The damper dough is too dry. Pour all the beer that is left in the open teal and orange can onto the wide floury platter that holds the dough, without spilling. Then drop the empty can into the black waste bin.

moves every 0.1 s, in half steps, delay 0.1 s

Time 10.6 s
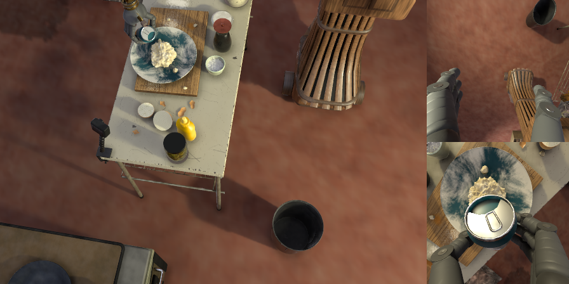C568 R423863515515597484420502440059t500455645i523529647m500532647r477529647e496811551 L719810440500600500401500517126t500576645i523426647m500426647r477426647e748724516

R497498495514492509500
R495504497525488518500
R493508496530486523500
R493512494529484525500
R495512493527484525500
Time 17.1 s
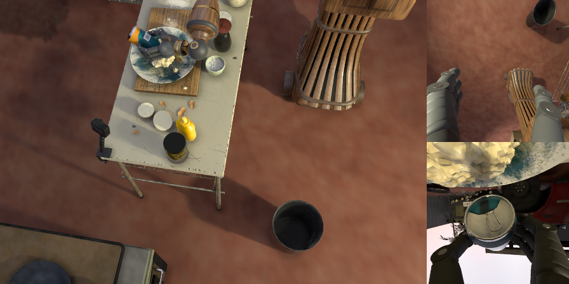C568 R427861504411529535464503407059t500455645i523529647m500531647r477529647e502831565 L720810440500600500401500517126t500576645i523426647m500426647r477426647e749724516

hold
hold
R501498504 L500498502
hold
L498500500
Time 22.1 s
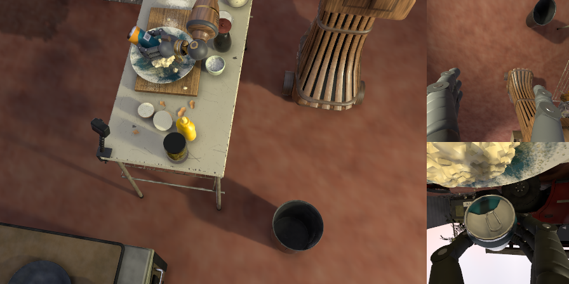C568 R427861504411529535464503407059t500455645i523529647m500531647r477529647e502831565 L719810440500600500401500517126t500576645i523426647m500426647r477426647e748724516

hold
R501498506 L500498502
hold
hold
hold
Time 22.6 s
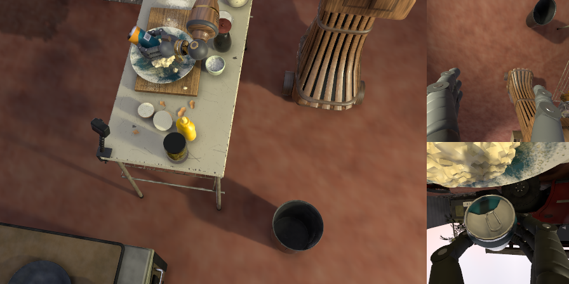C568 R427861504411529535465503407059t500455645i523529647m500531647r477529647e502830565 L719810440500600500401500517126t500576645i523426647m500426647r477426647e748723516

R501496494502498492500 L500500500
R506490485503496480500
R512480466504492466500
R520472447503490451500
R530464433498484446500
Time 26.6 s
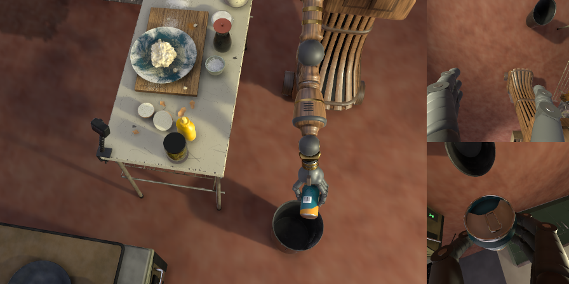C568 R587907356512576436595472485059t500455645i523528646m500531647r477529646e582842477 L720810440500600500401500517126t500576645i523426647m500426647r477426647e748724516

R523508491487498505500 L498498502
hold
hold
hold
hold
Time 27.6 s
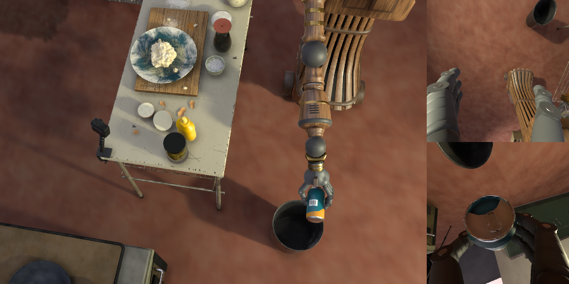C568 R590911355511571430596474488059t500455645i523528646m500531647r477529646e586846478 L719812440500600500401500517126t500576645i523426647m500426647r477426647e748725516

R500542500e499534496 L502540500e502542500
R503550497e496524489 L502548498e505544497
R503550497e497520487 L500550500e505544497
R502542500e499530494 L500544502e502542498
R500534502e500540502 L500536502e500538500
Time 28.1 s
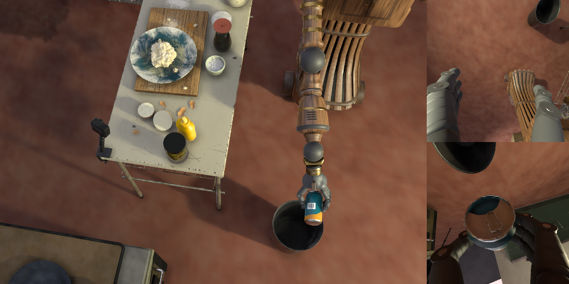C568 R591924355511571430596474489059t500455645i523528646m500531647r477529646e585853477 L719825440500600500401500517126t500576645i523426647m500426647r477426647e749736515

R500532502e499544504 L500532502e498536502
R498536502e500544502 L498536502e498538502
R498538502e500544502 L498538500e498538502
R498536502e500542502 L500538500e498538500
R500536500i500493498m500490497e500538500 L500536500e500538500
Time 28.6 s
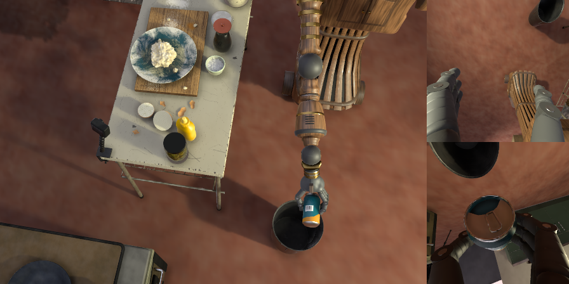C568 R591934355511570430596474489059t500455645i523528646m500531647r477529646e585867477 L719836440500600500401500517126t500576645i523426647m500426647r477426647e749748515

R500540500e498536498 L500538502e500540500
R500540500e500540500 L500538502e500540502
R500540500e500540500 L500540500e500542500
R500538500e500542500 L500538500e500540500
R500538500e500542500 L500540500e500542500
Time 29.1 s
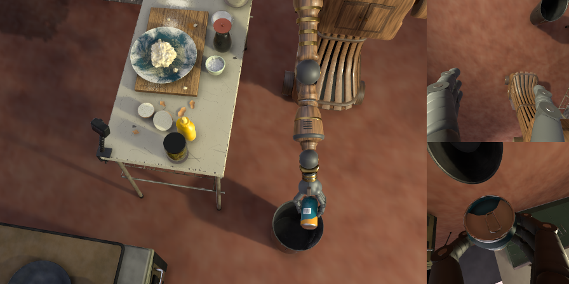C568 R591945355511571430596474489059t500455645i523528646m500531646r477529646e585876477 L719846440500600500401500517126t500576645i523426647m500426647r477426647e749757515

R500538500e500542500 L500540500e500542500
R500538502e500542500 L500540502e500542500
R500536502e500540500 L502538502e500540500
R500538500e500540500 L500536500e500538502
R498542500e498540500 L498540500e500540500
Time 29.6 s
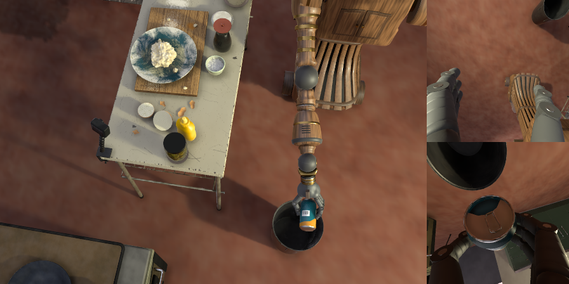C568 R591955355511570430596474489059t500455645i523528646m500531646r477529646e586887477 L720857440500600500401500517126t500576645i523426647m500426647r477426647e749768515

R498540502e498542500 L500540500e500542500
R498536502e498542502 L500538500e500540500
R500534500e500542502 L500536500e500538502
R502532500e501548504 L500530502e499538504
R502524500e503548507 L500522502e496532507
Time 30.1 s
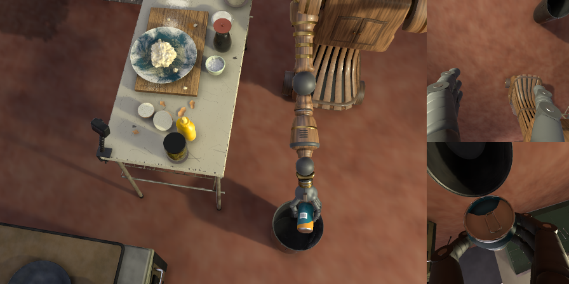C568 R590966355511571430596474489059t500455645i523528646m500531646r477529646e585898477 L719867440500600500401500517126t500576645i523426647m500426647r477426647e749779515

R502512500e502526502 L502512502e497520503
Re500506500
L500500500
hold
hold
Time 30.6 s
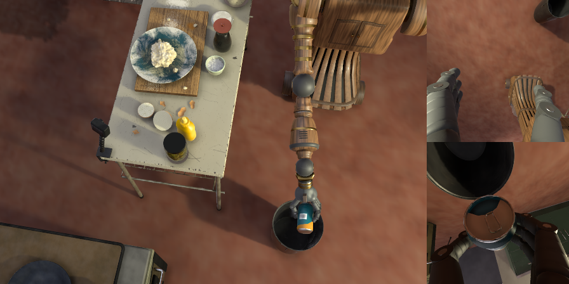C568 R591968355511570430596474489059t500455645i523528646m500531646r477529646e586904478 L719870440500600500401500517126t500576645i523426647m500426647r477426647e748783516

hold
R500496500
hold
R502502498
hold
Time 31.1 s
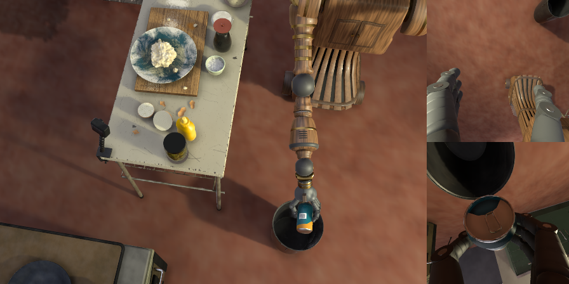C568 R590968355511571430596474488059t500455645i523528646m500531646r477529646e586904478 L719870440500600500401500517126t500576645i523426647m500426647r477426647e748783516

hold
hold
hold
hold
hold
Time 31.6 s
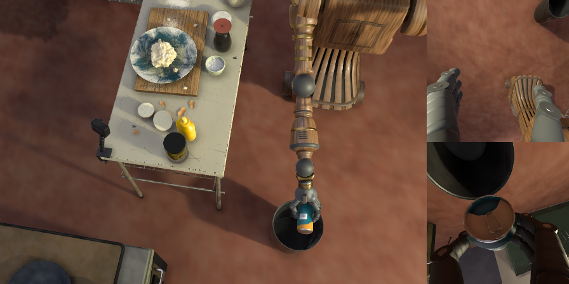C568 R591968354511570430596474489059t500455645i523528646m500531646r477529646e586904478 L720870440500600500401500517126t500576645i523426647m500426647r477426647e748783516

hold
hold
hold
hold
hold
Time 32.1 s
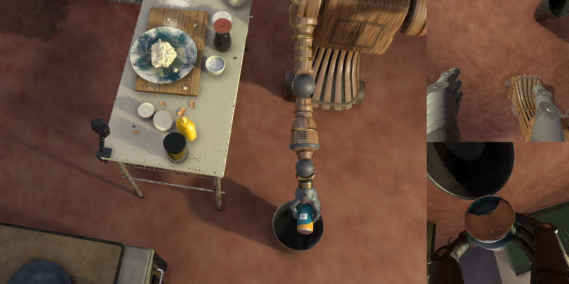C568 R591969354511571430596474489059t500455645i523528646m500531646r477529646e586904478 L720870440500600500401500516126t500576645i523426647m500426647r477426647e748783516

R497496503500500500500 L500498502
hold
L498500500
hold
hold
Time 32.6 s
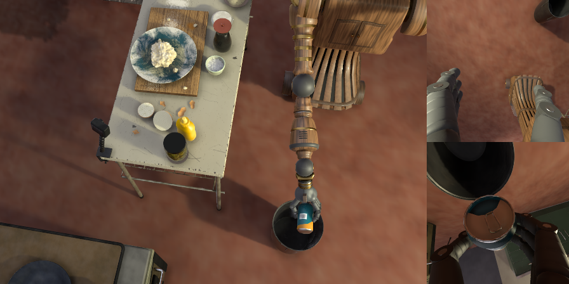C568 R591969355511571430596474489059t500455645i523528646m500531646r477529646e586904478 L720870440500600500401500517126t500576645i523426647m500426647r477426647e748783516

L500500500
hold
hold
hold
hold
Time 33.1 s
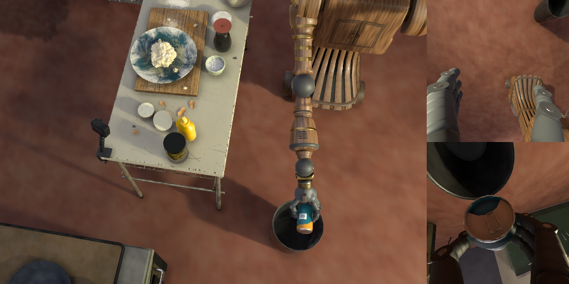C568 R590968355511571430596474489059t500455645i523528646m500531646r477529646e586904478 L719870440500600500401500517126t500576645i523426647m500426647r477426647e748783516

hold
hold
hold
hold
R502498500 L500498502
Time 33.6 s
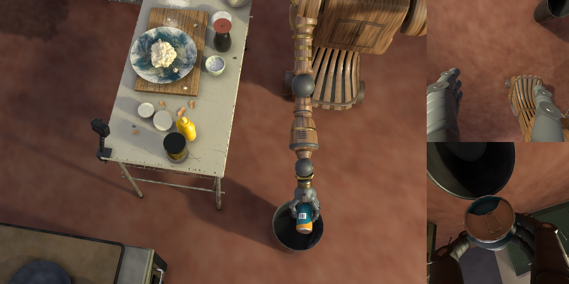C568 R590968355511571430596474488059t500455645i523528646m500531646r477529646e585904478 L719870440500600500401500517126t500576645i523426647m500426647r477426647e748783516

R504500499 L502500500
hold
R502498498
hold
hold
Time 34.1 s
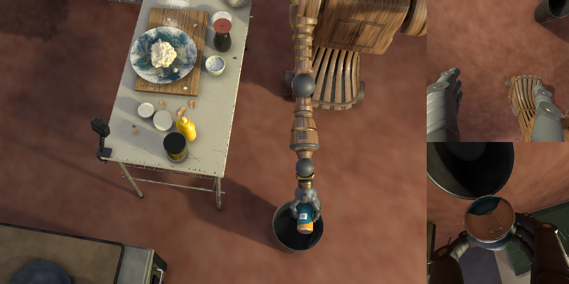C568 R591968354511571430596474489059t500455645i523528646m500531646r477529646e586903478 L719870440500600500401500517126t500576645i523426647m500426647r477426647e748783516

hold
hold
R497498503
hold
R498498502 L500498502
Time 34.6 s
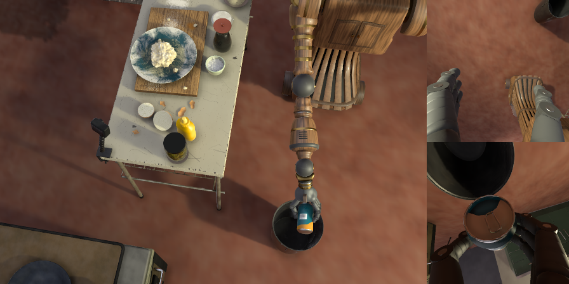C568 R591969355511571430596474489059t500455645i523528646m500531646r477529646e586904478 L719870440500600500401500517126t500576645i523426647m500426647r477426647e748783516

hold
R500500500 L500500500
R498500500 L498500500
hold
hold
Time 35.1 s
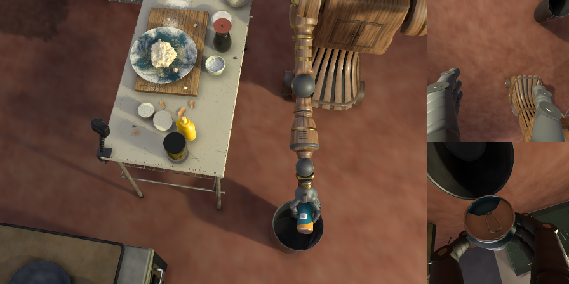C568 R591968355511571430596474489059t500455645i523528646m500531646r477529646e586904478 L719870440500600500401500517126t500576645i523426647m500426647r477426647e748783516

hold
L502500500
hold
hold
hold
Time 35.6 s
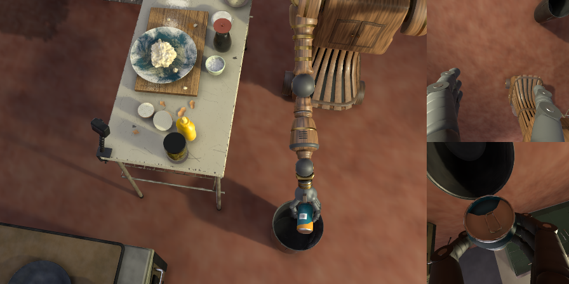C568 R591968355511571430596474489059t500455645i523528646m500531646r477529646e586904478 L719870440500600500401500517126t500576645i523426647m500426647r477426647e748783516

hold
L500498502
hold
hold
R498498502
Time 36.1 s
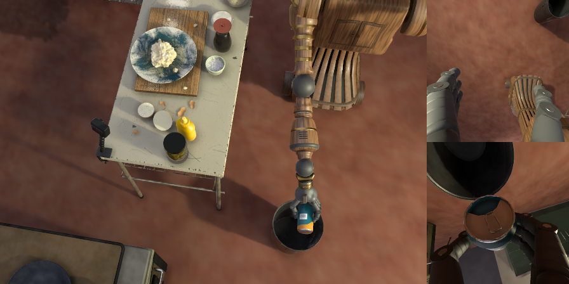C568 R591969355511571430596474489059t500455645i523528646m500531646r477529646e586904478 L719870440500600500401500517126t500576645i523426647m500426647r477426647e748783516

L500498502
R502500498 L502500498
hold
hold
hold
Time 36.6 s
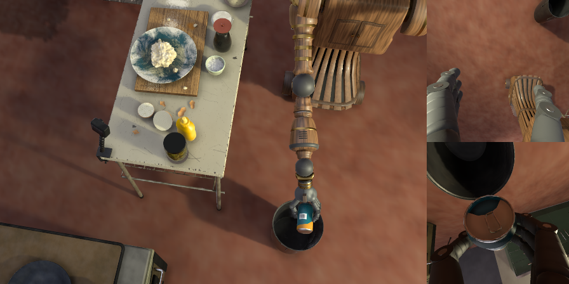C568 R591968355511571430596474489059t500455645i523528646m500531646r477529646e586904478 L719870440500600500401500517126t500576645i523426647m500426647r477426647e748783516

hold
hold
R500498502t500511500i500495500m500493499r500495499
R500494502t500504500i500498500m500498500r500498500
R498492502498500500500t500499500i500501500m500501500r500501500 L500498502
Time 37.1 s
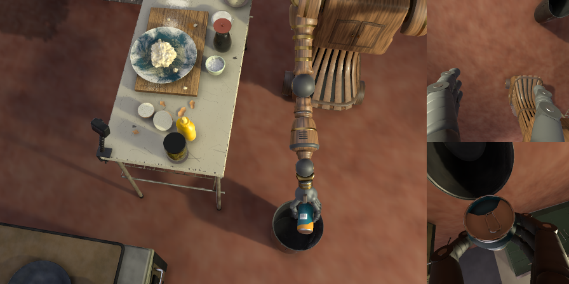C568 R591969355511571430596474489059t500454645i523528646m500531646r477529646e586904478 L720870440500600500401500516126t500576645i523426647m500426647r477426647e748783516

R498494500t500498500i500502500m500502500r500502500
R496494501496500499500t500497500i500503500m500503500r500503500
R498486502494502499500t500496500i500504500m500504500r500504500
R500474502490502500500t500488500i500519500m500516500r500519500
R502458500484502500500t500481500i500527500m500524500r500527500
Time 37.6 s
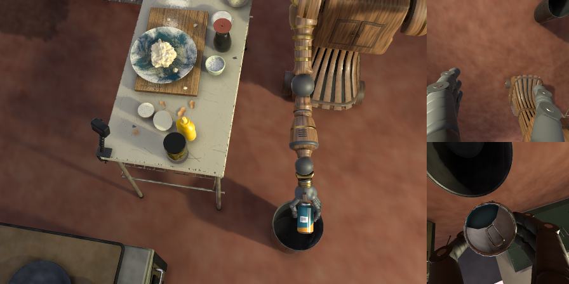C568 R591965355511568427596473489067t500451645i523532646m500535647r477533647e586908481 L719870440500600500401500517126t500576645i523426647m500426647r477426647e748783516

R502442502476502499500t500478500i500530500m500528500r500530500
R502430502472504498500t500486500i500521499
R502432502472504498500t500494499
R502442500476504497500t500502499
R500466500486502499500
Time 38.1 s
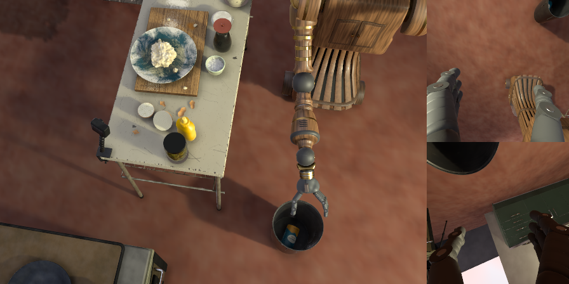C568 R591949355510550414595469493116t500431645i523564646m500565647r477565647e589920490 L719870440500600500401500517126t500576645i523426647m500426647r477426647e748783516

R500488500i500501500
hold
Rt500499500
hold
hold
